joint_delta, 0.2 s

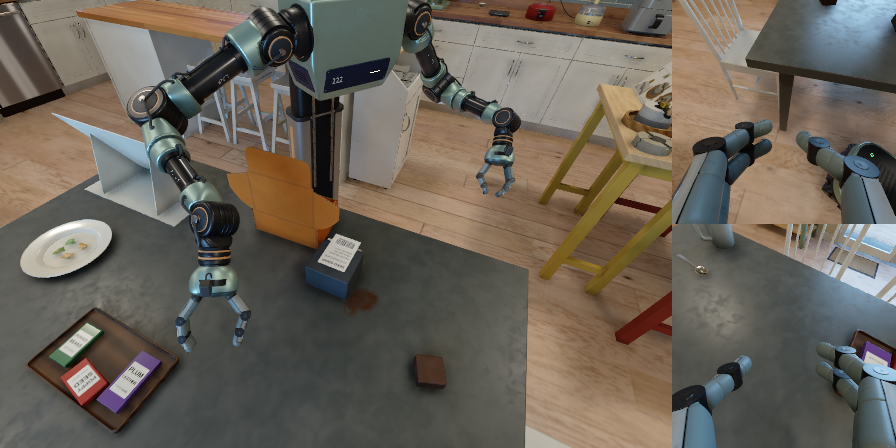R joints -17 68 95 28 -46 138, 503 -626 875, 57 -39 -72, -44 -89 13, 68, tips 0 -44 145, 12 42 147, -12 42 147. L joints -6 41 101 74 -60 39, 500 301 846, 46 -54 -71, -77 -64 -1, 25, tips 0 21 145, 12 -20 147, -12 -20 147. Torso joints 713. Base. Camera 861 -608 1469, -58 43 -69, 58 82 3

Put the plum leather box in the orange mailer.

R512496441493495545501t500501500i500500500m500500500 L500500500500500500499t500501500i500500500m500500500
